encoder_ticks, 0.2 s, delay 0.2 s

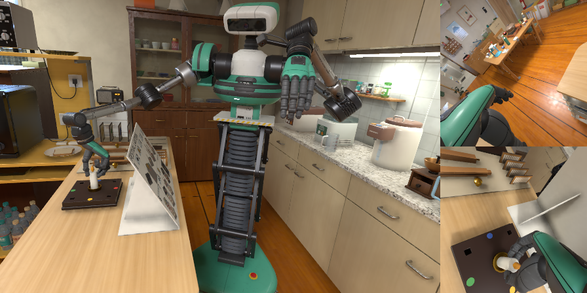R joints 42 43 -24 44 55 -102 -165, 445 -510 941, 28 -13 -95, -80 52 -30, 23, tips 15 29 124, 24 66 125, 7 66 125, -10 40 65, -21 39 59. L joints 62 33 -35 103 41 -103 37, 535 167 1268, 0 0 -100, -100 0 0, 96, tips 15 12 123, 21 -106 124, 4 -106 125, -13 -107 122, -28 -104 102. Torso joints 435. Base. Camera 1182 142 1367, -93 -20 -32, -23 97 6
2526,2539,1778,2550,2675,888,175,23,15,29,124,24,66,125,7,66,125,-10,40,65,-21,39,59,2748,2419,1648,3217,2515,876,2474,96,15,12,123,21,-106,124,4,-106,125,-13,-107,122,-28,-104,102,435,0,0,2048

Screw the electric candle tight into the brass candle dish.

2522,2536,1801,2545,2682,894,252,8,16,38,121,23,61,124,7,60,123,-10,40,61,-20,39,55,2748,2419,1649,3218,2515,876,2474,96,15,12,123,21,-106,124,4,-106,125,-13,-107,122,-28,-104,102,435,0,0,2048
